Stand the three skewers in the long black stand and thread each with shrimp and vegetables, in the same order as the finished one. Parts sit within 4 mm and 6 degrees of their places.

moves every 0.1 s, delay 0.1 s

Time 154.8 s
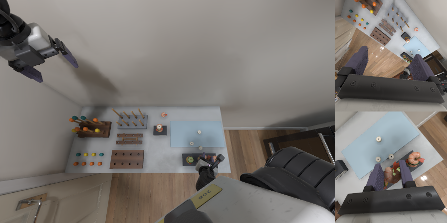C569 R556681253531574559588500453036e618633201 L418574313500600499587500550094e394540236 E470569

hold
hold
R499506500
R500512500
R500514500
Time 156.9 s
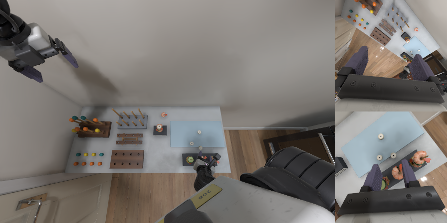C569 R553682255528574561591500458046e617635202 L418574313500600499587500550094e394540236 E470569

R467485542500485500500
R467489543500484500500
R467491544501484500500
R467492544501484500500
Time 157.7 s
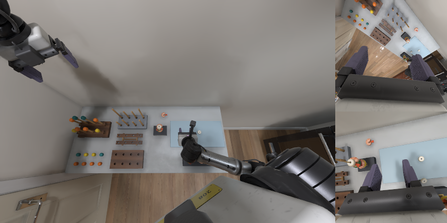C569 R525675291497574567600500504048e604651234 L418574313500600499587500550094e394540236 E470569

R469517540500483500500
R470522538500483500500
R471526537500483501500
R472529536499484501500
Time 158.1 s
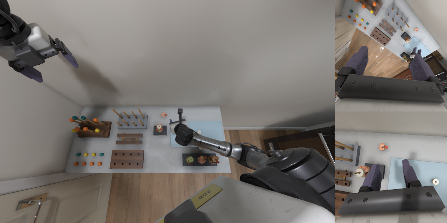C569 R512683309481574564596499529048e599652253 L418574313500600499587500550094e394540236 E470569

R473531534499484500500
R472530534500484500500e483496532
R473530534500483500500e480496532
R473531533500484501500
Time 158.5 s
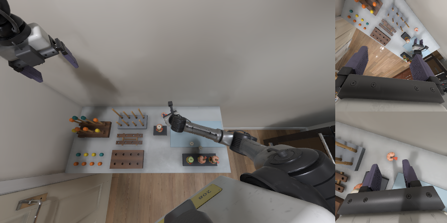C569 R500695324466574558586499551048e593651268 L418574313500600499587500550094e394540236 E470569

R477535529500486500500
R481537523499489500500
R488534513499493500500
R495527505
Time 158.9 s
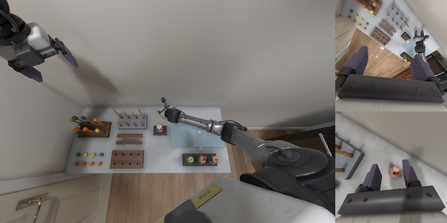C568 R488707338456574551575500566048e581647282 L416572315500600499586500550094e392538238 E470569

R500517499500498500500
hold
R501500500500500500500
hold
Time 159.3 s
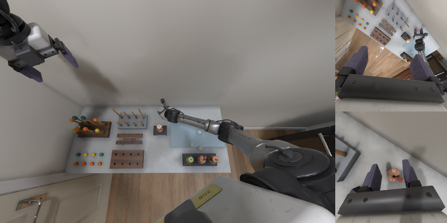C568 R488713338455574550574500568048e577647283 L416572315500600499586500550094e392538238 E470569

R499502499
R500508500
R500515500
R500519500
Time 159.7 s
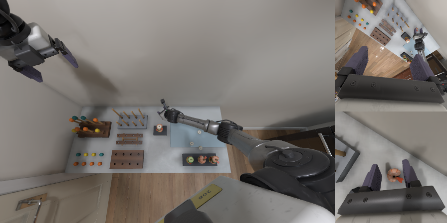C568 R488715338455574550574500567048e576647283 L416572315500600499586500550094e392538238 E470569

R500519499500500500497
R500518500
R501515500
R500508500
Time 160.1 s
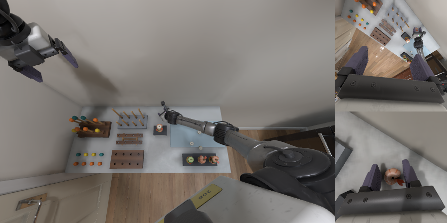C568 R488723338455574550574500567048e572648282 L416572315500600499586500550094e392538238 E470569

R500502500500500500497
hold
R500500500500500500497
hold
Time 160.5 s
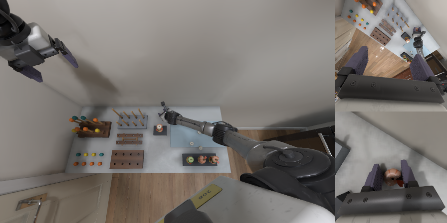C568 R488724338455574550574500567040e570649281 L416572315500600499586500550094e392538238 E470569

R500500500500500500497
hold
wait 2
R500489499500500500497e506500499
R500477499e514498501
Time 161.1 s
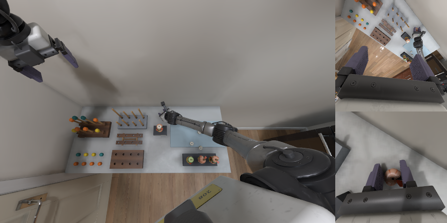C568 R488724338455574550574500567038e570649281 L416572315500600499586500550094e392538238 E470569

R502463499e522495504
R503454497e526493506
R506450490500501500500e529494503
R509452482e529495499
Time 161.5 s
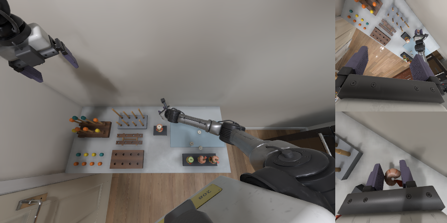C569 R491709335455574550574500567037e581649280 L418574313500600499587500550094e394541236 E470569

R513456475499501500500e529496494
R515459471500502500500e528496490
R518463466500502500500e528497487
R520468462500502500500
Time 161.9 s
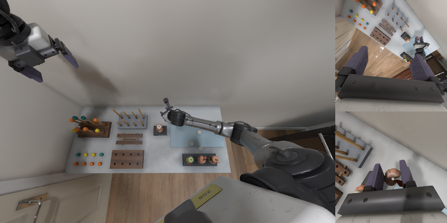C569 R496691324456574551576500565037e593647278 L418574313500600499587500550094e394541236 E470569

R522474459500502500500
R522479457500502500500
R524486455500502500500e526498471
R525492453500502500500
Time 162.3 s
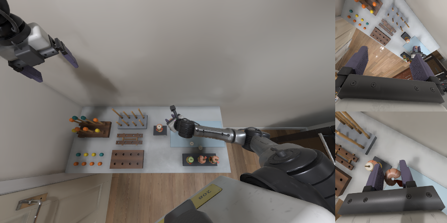C568 R504678309458574552577500564037e603644273 L416572315500600499586500550094e392538238 E470569

R525497452500502500500
R525500453500502500500
R525501452500502500500
R525501452500502500500e524490462
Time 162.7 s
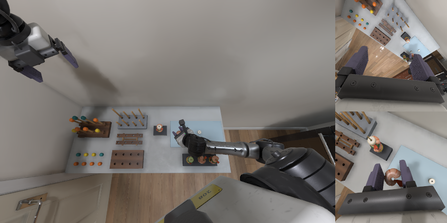C569 R515678289459574553579500562037e616644257 L418574313500600499587500550094e394540236 E470569

R525500452500502500500
R525500453500502500500
R524500454500502500500
R523502457
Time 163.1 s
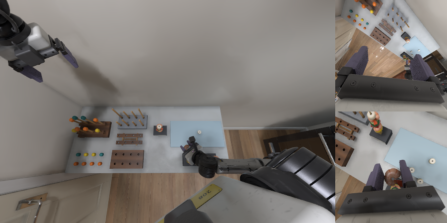C568 R526676268461574554581500559037e624636244 L416572315500600499586500550094e392538238 E470569

R517507468500501500500
R510511482
R503509492
hold
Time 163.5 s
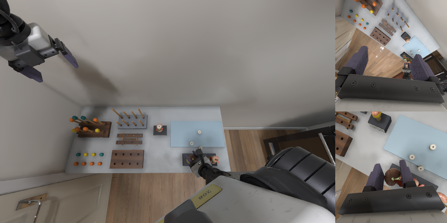C568 R532679256461574555581500558037e630631235 L416572315500600499586500550094e392539238 E470569

hold
hold
R500507501
R500515500
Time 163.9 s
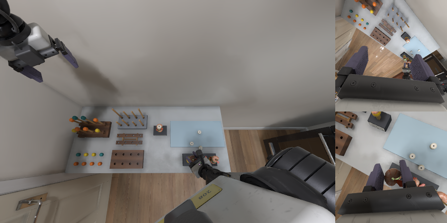C569 R534682254461574555582500558037e632632232 L418574313500600499587500550094e394540236 E470569

R500523500
R500527500
R500528500
R500525500500500500509
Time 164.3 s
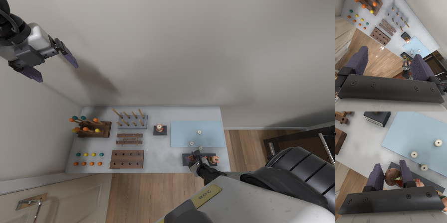C568 R532690256461574555581500558037e628632234 L416572315500600499586500550094e392538238 E470569

R500516500
hold
hold
hold
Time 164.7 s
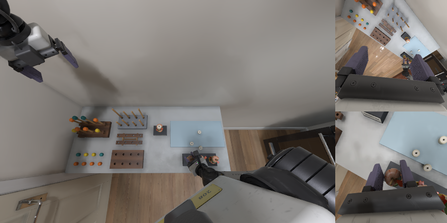C569 R534698254461574555582500558043e628636232 L418574313500600499587500550094e394540236 E470569

hold
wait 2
R501489499
R502477499
R505465503500502500500
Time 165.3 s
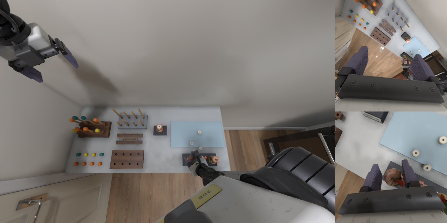C568 R532694256461574555581500558046e627633234 L416572315500600499586500550094e392539238 E470569

R508462510500505500497
R516481525500510500500
R522505538500514500500
R524519545501516500497
